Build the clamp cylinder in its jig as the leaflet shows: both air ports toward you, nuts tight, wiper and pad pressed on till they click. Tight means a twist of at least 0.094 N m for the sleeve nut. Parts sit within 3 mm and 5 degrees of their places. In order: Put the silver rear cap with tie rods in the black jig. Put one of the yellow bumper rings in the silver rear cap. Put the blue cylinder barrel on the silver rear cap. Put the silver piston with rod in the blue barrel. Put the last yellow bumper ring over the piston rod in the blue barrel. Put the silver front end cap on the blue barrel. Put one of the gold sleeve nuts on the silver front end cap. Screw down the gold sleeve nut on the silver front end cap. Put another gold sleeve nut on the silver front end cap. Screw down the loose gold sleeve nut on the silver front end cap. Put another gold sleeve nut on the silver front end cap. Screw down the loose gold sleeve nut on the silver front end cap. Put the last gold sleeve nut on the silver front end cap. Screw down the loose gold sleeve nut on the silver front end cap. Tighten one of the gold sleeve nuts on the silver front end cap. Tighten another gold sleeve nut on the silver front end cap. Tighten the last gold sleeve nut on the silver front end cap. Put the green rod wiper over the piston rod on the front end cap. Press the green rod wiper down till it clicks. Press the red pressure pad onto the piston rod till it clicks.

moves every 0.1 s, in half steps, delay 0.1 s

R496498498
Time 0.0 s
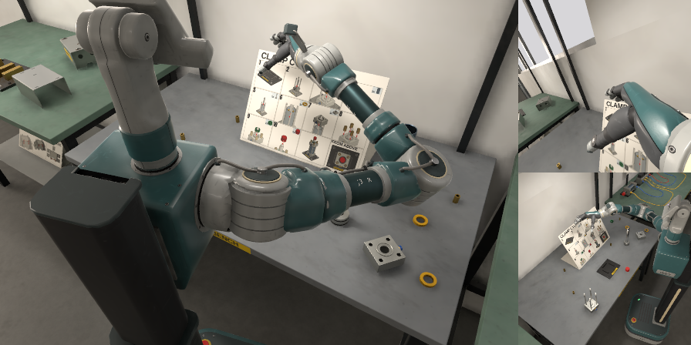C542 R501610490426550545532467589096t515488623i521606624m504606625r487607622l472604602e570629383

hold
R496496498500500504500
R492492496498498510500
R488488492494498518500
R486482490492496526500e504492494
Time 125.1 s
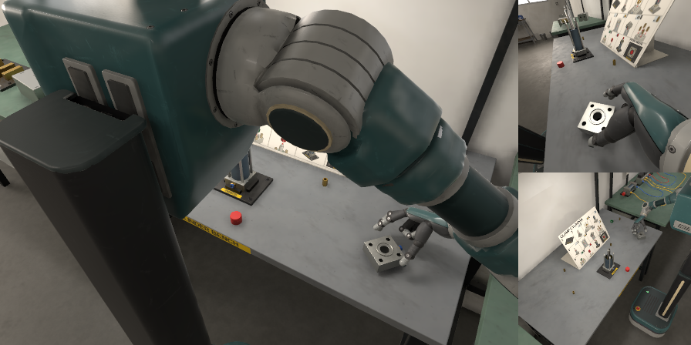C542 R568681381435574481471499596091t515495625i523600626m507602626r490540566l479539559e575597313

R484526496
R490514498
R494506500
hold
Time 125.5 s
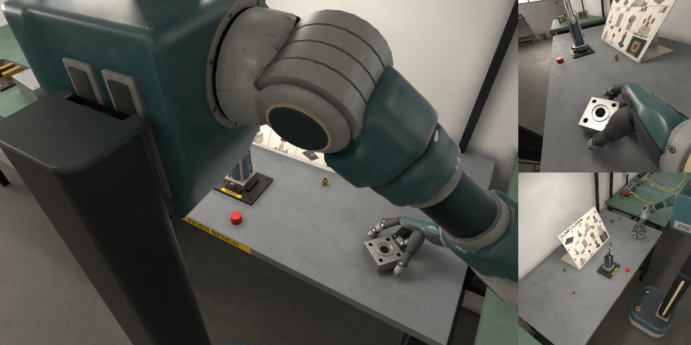C542 R565686381435574481471499596094t515492624i524601625m507601625r490540566l479539560e573601315

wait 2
Rt500504500i500494500m500495500
hold
Rt500504500i500494500m500495500
Rt500504500i500494500m500495500
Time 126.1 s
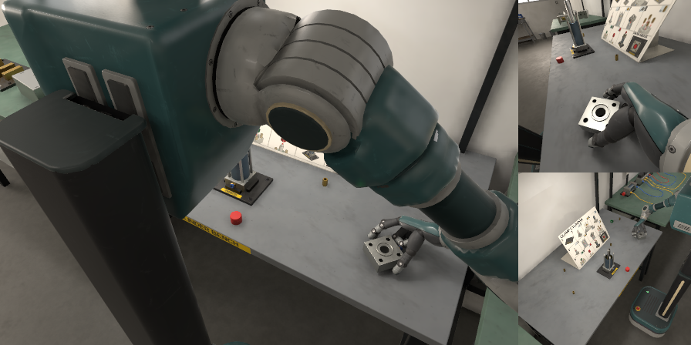C542 R565686381435574481471499596085t515496625i523596625m506597625r490540566l479539560e573601315

Rt500504500i500494500m500495500
Rt500504500i500494500m500495500
Rt500504500i500494500m500495500
Rt500504500i500494500m500495500
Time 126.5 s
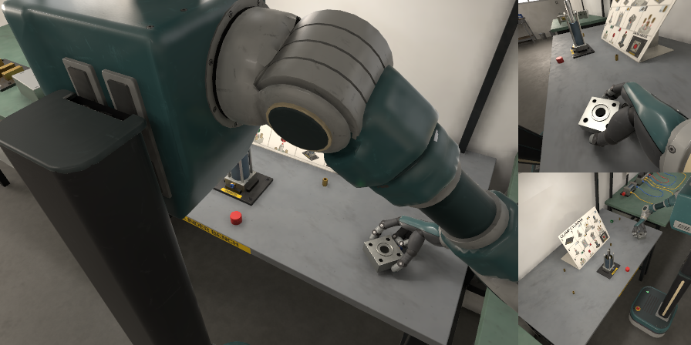C542 R565686381435574481471499596074t515501625i523589625m506591625r490540566l479539560e573601315

Rt500504500i500499500m500495500
Rt500504500m500495500
Rt500499500m500499500
Rt501512500i500492500m500494499r500500498l500500499
Rt501526498i499485499m500488498r500500497l500500498
Rt502537494i499480498m499482496r500500497l500500497
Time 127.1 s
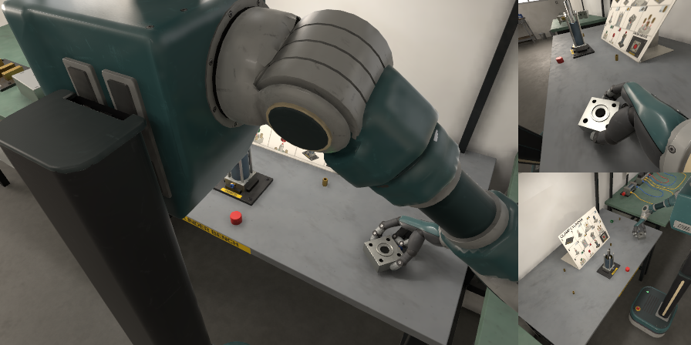C542 R565686381435574481471499596064t515506625i524585625m507585625r490540565l479539559e573601315

Rr500500497
Rt502537493i499479497m499481496r500500497l501501497
Rr500500497
Rm500481496r500500497l501501498
Rr500500497l500500498
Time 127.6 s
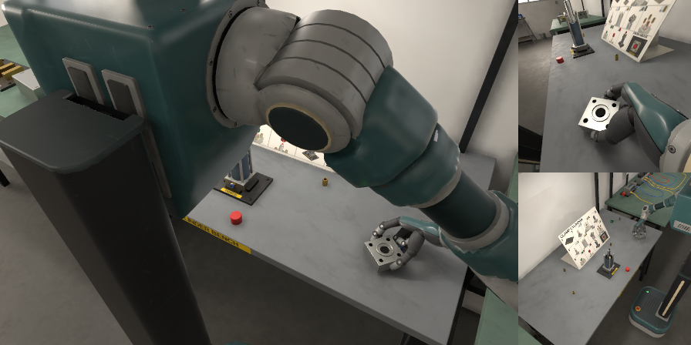C542 R565686381435574481471500596063t515507625i524584625m506585625r490540560l479540554e573601315

hold
R498494498r500501498l500500498
R498488498
R498474500
R496458502t505537493i498480498r499501499l500501499e518474478
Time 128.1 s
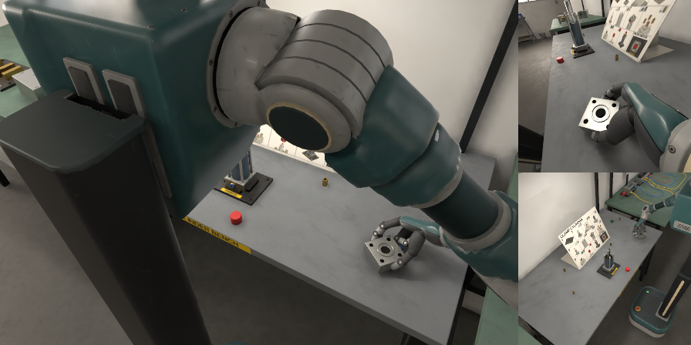C542 R565685380435574481471500596063t513507624i524584625m507585625r491541558l479540552e573600313

R496450500e522468474
R498452500
R498466500r500501499l500501499
hold
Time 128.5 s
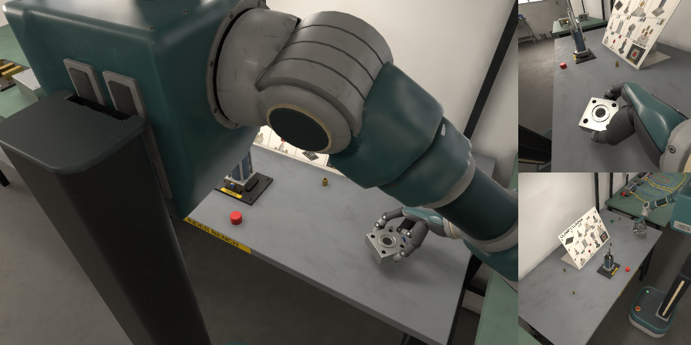C542 R565677380436574481471500596063t515507624i524584625m507585625r490541557l478541551e577595309

hold
hold
B499502499
B497506497
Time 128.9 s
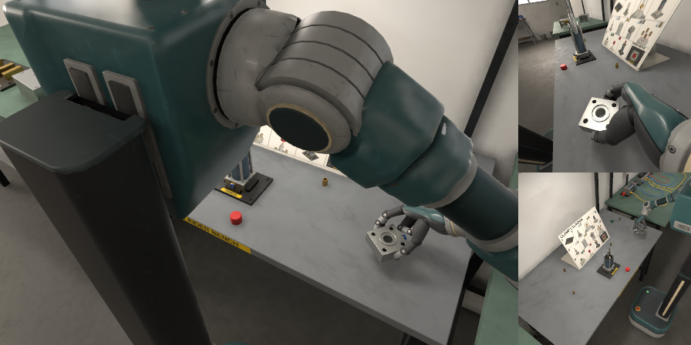C542 R565676381435574481471499596063t515507624i524584625m506585625r490542556l478542551e577594308

B493512493
B490520489
B486527485
B483534482
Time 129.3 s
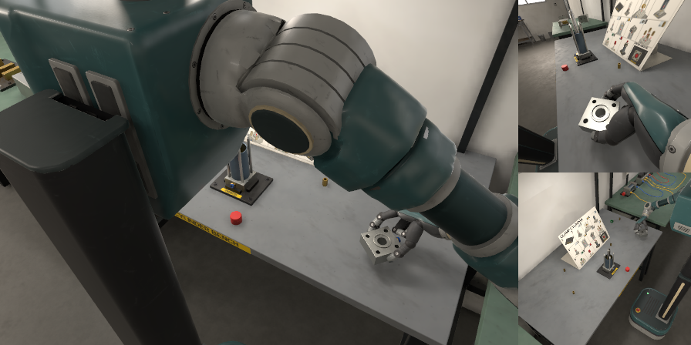C542 R559676378435574483474499597063t515507624i524584625m506585625r490542556l478542551e569594306

B479539479
B476545476
B474550473
B472555470
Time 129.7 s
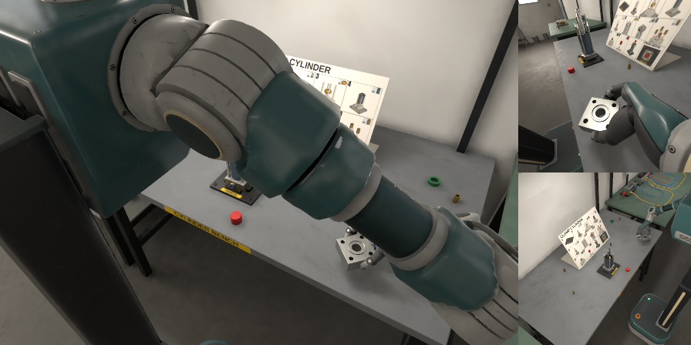C542 R542676374434574487480499598063t515507624i524584625m506585625r490542556l478542551e547594301

B470559468
B469563466
B467565465
B466567463
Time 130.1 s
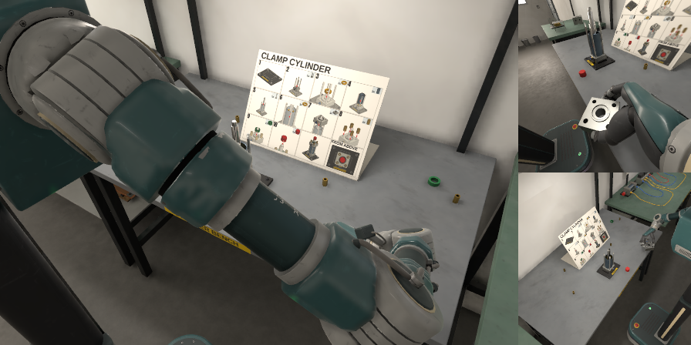C542 R517676370433574493490499599063t515507624i524584625m506585625r490542556l478542551e516594297

B465569463
B466570462
B466570462
B466569462
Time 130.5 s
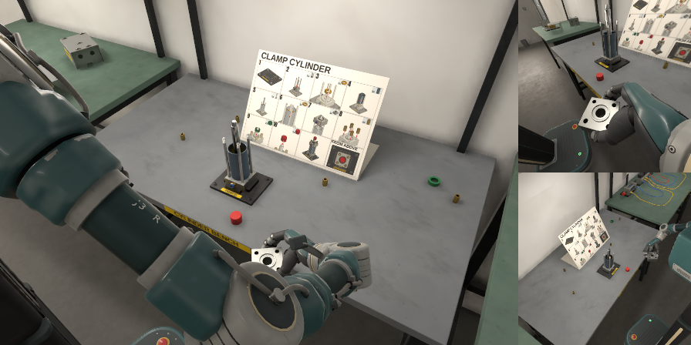C542 R493676368433574500499499600063t515507624i524584625m506585625r490542556l478542551e489594296

B466568463
B467565465
B468562467
B470559468
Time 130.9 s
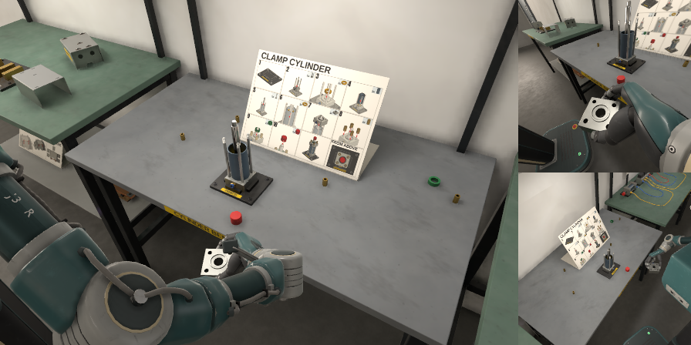C542 R466676369433574507509499600063t515507624i524584625m506585625r490542556l478542551e455594297

B472555470
Rt505537493r500501500 B475550473
B477544476
B480539479
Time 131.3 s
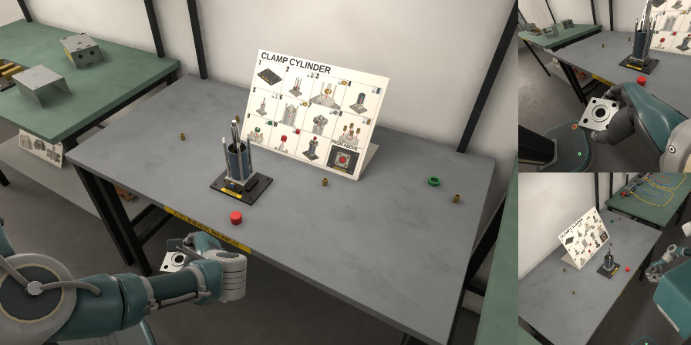C542 R443676372434574513518499598063t516507624i524584625m506584625r490543556l478542551e421594302

B483533482
B486526486
B489519489
B493512493
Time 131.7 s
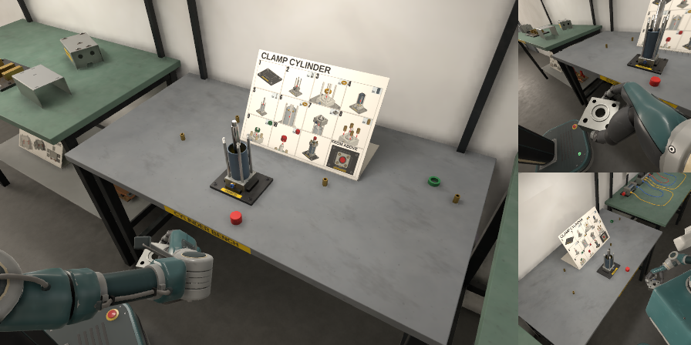C542 R433676374435574515522499598063t516506624i523584625m506584625r490543556l478542551e409594305

B497506497
hold
hold
hold
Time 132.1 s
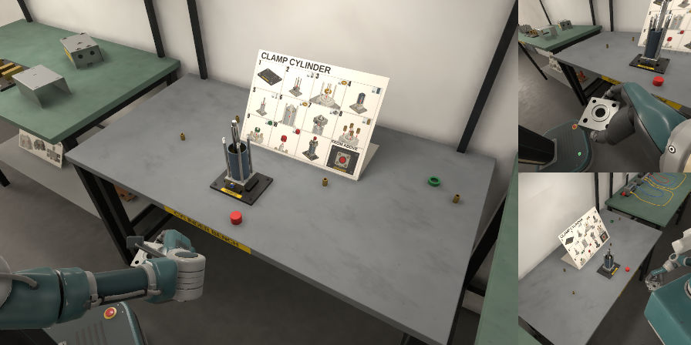C542 R431676374435574516523499597063t516506624i523584625m506584625r490543556l478542551e405594306

hold
hold
hold
Rt502537493
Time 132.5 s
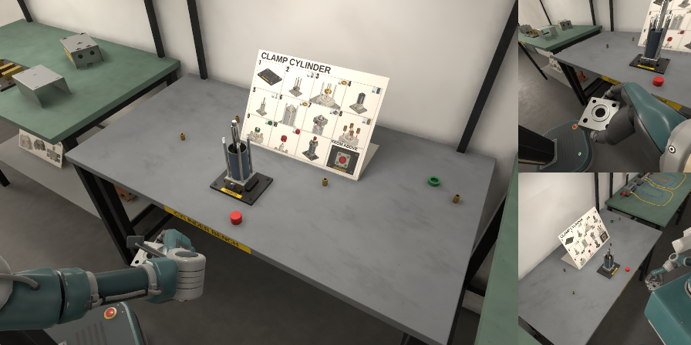C542 R431676374435574516523499597063t516506624i523584625m506584625r490543556l478542551e405594306

hold
hold
R498484502
R500468504500502500500
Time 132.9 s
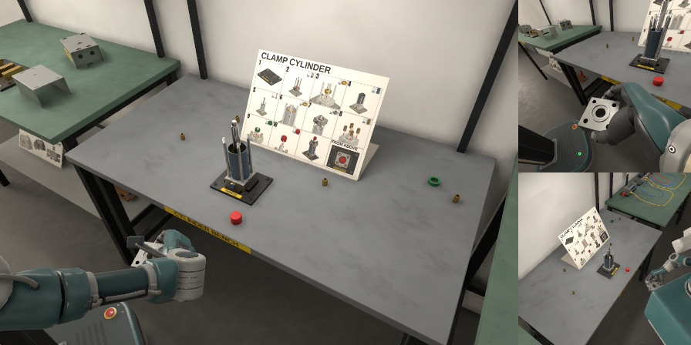C542 R431676374435574516523499597063t515506624i523584625m506584625r490543556l478542551e405594306

R504442508500508500500
R508420516500514500500
R516400526500522500500
R521392536500530500500
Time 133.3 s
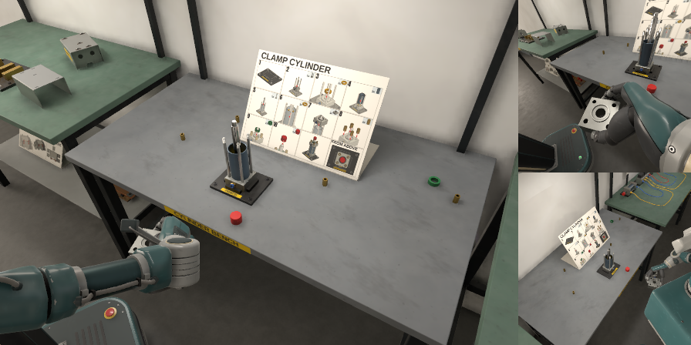C542 R432664377436574520529499596063t514506624i523584625m506584625r490543556l478542551e405588300

R529396550500540500500e505440464
R535402561500548500500
R541416571500554502500
R543428573500558502500
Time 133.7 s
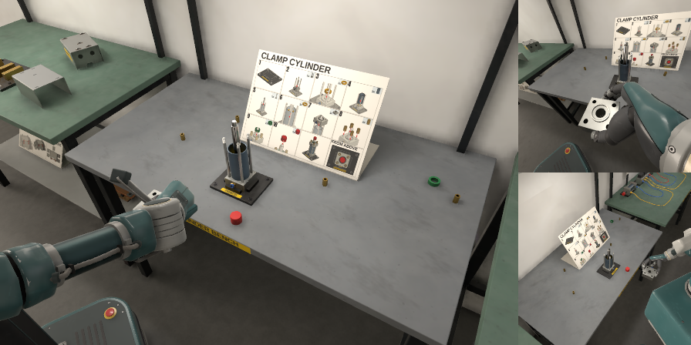C542 R440642390446574540559500581063t514506624i523584625m506584625r490543556l478542551e406575292

R537448563500550500500
R527462548500540500500e520474504
R521474540500532500500e522478508
R519476538500530500500t505538493e520486512
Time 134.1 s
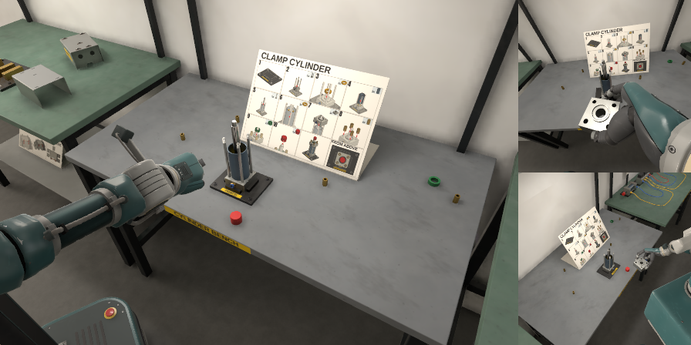C542 R446634400458574553578501562063t514506624i523584625m506584625r490543556l478542551e409571293

R519478538500530500500e512502512
R515480540502530500500e502526514
R515482542502528500500e492548516
R517482540500530500500e486562520
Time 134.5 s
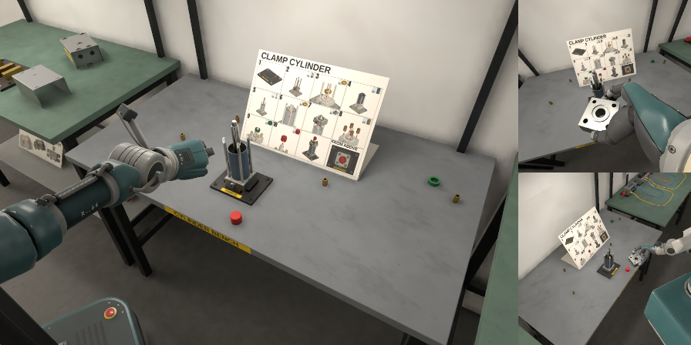C542 R451630408469573561589500545063t516506624i523584625m506584625r490543556l478542551e411571295

R521482544500534500500e483576532
R531480561500546498500
R541480579500558498500
R547480589500566498500
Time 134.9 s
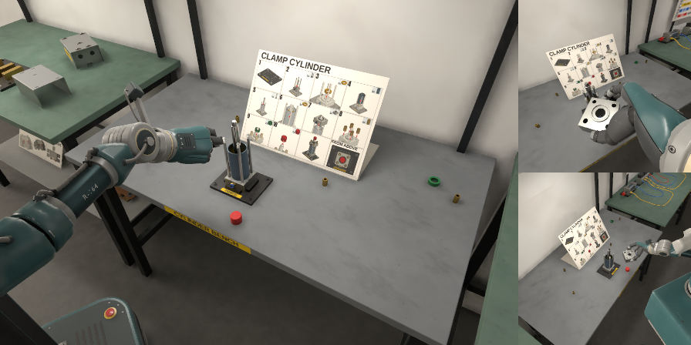C542 R459627420490573568599500514063t516506624i523584625m506584625r490543556l478542551e408593308

R547484591500566500500
R545488589502566500500
R543494587502564498500t502538493e495556664
R537500579500558498500e497532654
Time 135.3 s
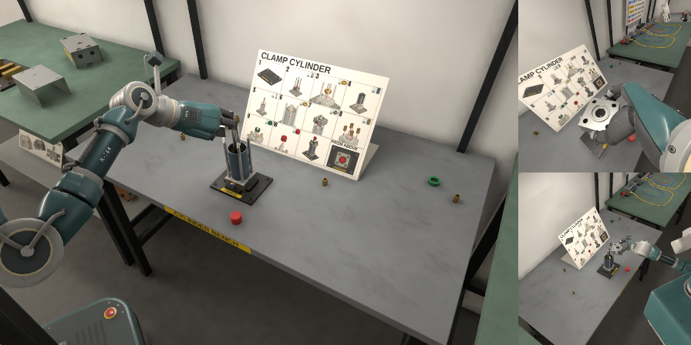C542 R469625435517572567597501474063t516506624i523584625m506584625r490543556l478542551e406609330

R529502568498546498500e500514632
R519506548498532498500e500506596
R510504530500520498500e501500560
R502500514500510500500
